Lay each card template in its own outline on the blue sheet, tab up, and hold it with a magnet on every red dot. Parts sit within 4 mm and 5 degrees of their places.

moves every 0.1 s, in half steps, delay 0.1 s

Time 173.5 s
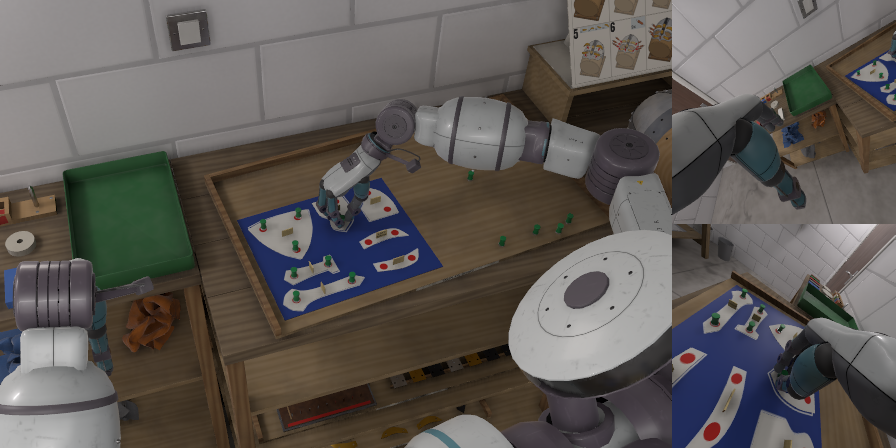C546 R509796537497600499405497469003t521545653i534569655m509568654e640738514 L412728411501600500545500411119t521514652i530370654m506370654e433745300

Rt500501500
Rt500501500i500501500m500499500
Rt500499500m500501500
hold
Rt500499500i500501500m500501500
Rm500501500
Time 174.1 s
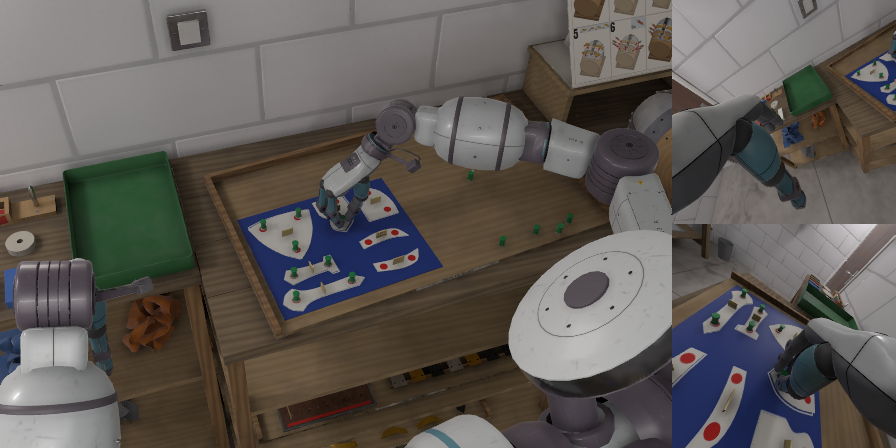C546 R509796537497600499405497469005t521544653i534570655m509568654e640738514 L412728411501600500545500411119t521514652i530370654m506370654e433745300

hold
Rt500494500i498507500
hold
Ri498507500
Ri497507500
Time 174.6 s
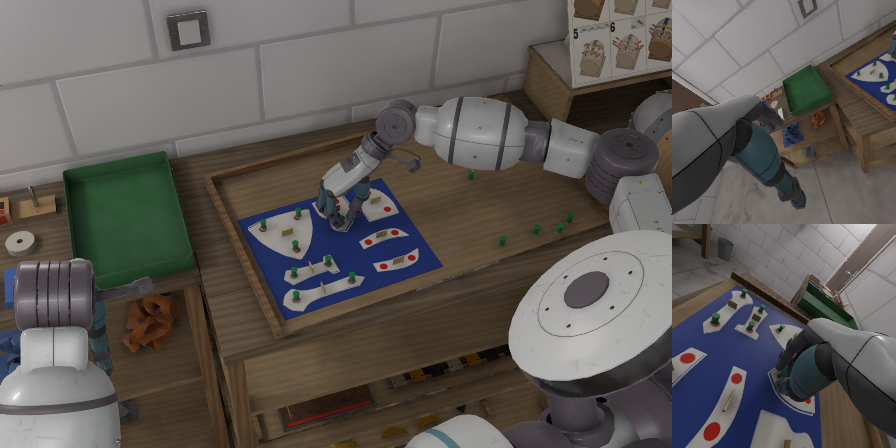C546 R509796537497600499405497469013t521539653i532575655m509569654e640738514 L412728411501600500545500411119t521514652i530370654m506370654e433745300

Rt500499500i497507500
Ri498507499
Ri500507500
Ri500509500
Ri500508500
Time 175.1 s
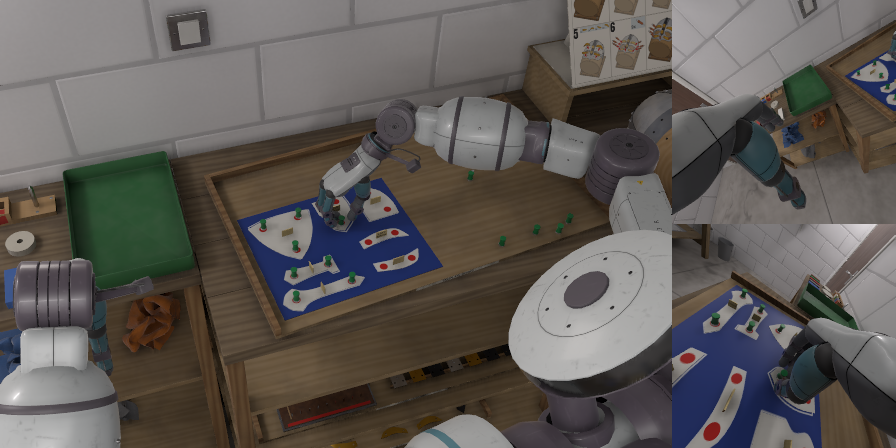C546 R509796537497600499405497469020t521537653i529585654m509569654e640738514 L412728411501600500545500411119t521514652i530370654m506370654e433745300

Ri500505500
hold
hold
hold
R500496500
R500490500
